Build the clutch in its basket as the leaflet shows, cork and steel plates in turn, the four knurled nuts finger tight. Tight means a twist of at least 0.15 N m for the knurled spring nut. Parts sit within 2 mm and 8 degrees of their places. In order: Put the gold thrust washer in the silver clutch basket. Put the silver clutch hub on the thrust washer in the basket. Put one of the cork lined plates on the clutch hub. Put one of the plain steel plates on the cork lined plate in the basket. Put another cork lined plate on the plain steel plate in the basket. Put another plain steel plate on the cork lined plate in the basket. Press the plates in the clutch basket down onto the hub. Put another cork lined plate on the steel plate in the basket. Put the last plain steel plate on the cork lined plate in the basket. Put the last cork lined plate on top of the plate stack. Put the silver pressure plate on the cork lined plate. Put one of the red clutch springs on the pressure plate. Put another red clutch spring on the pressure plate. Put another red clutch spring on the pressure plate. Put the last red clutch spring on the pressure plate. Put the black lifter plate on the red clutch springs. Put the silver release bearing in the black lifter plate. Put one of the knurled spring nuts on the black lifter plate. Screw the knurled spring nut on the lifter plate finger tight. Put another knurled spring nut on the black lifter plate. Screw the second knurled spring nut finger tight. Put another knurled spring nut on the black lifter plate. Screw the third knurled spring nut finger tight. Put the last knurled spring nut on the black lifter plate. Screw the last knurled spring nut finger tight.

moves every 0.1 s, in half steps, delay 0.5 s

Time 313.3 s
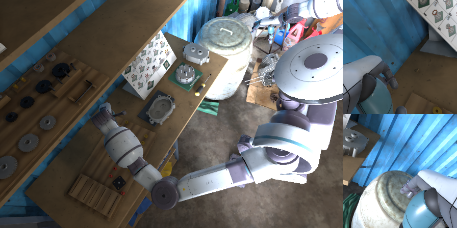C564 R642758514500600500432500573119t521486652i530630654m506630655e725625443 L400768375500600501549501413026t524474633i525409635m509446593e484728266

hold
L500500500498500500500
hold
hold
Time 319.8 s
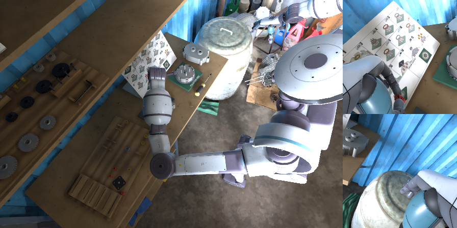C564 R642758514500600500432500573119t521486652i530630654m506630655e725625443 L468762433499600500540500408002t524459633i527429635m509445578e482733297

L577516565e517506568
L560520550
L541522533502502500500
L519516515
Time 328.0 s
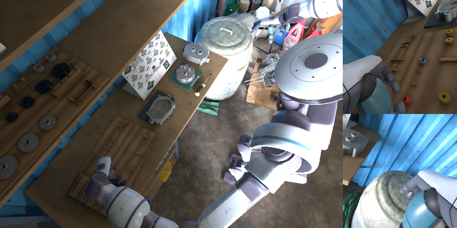C564 R642758514500600500432500573119t521486652i530630654m506630655e725626443 L403785303500600501532501405010t524464633i526420635m509446592e506724222

hold
hold
Lt500496500i500503500
L498500500t500494500i500505500
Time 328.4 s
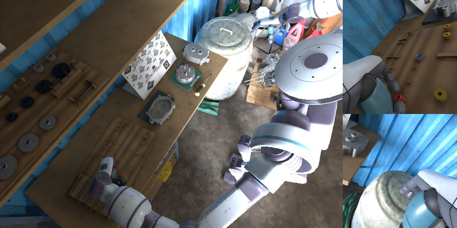C564 R642758514500600500432500573119t521486652i530630654m506630655e725626443 L404791303500600501532501405011t524464633i526420635m509446592e506727222

hold
Li500505500
Li500505500
Lt500502499i500501499
Lt501500498i501502498m500500498
Lt501497498i501502498m500501496
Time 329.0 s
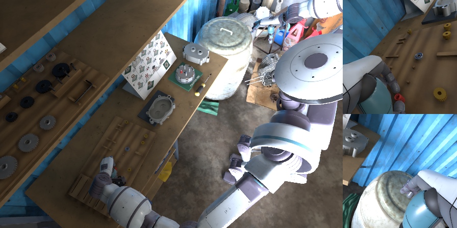C564 R642758514500600500432500573119t521486652i530630654m506630655e725626443 L404791304500600501532501405006t524461633i526422635m509446592e506727222

L500498500
L500492500t500495499i500504499m500500496e499490496
L500484500m500500496
L500478498m500500496
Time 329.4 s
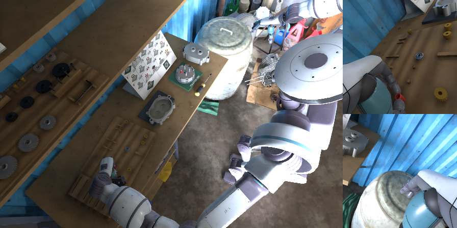C564 R642758514500600500432500573119t521486652i530630654m506630655e725626443 L404791304500600501532501405003t524459634i527426636m509446592e506727223

L500474500t501495499i501505499m500500496
L500470500i501505498m500500496
L502476500m500500496
L502486500i501505498m500500497
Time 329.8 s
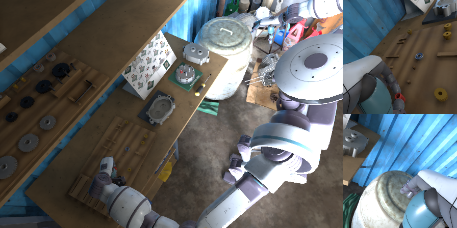C564 R642758514500600500432500573119t521486652i530630654m506630655e725626443 L404790304500600501532501405001t524458632i527427634m509446588e506726222

hold
L498500500m500499498
hold
L500490502
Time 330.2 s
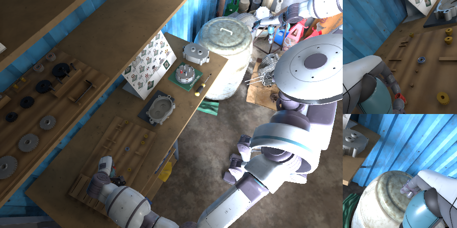C564 R642758514500600500432500573119t521486652i530630654m506630655e725625443 L404786304499600501532501405001t524458633i527427635m509446584e506724222

L505468505
L513446518
L528434540
L544436561500498500500
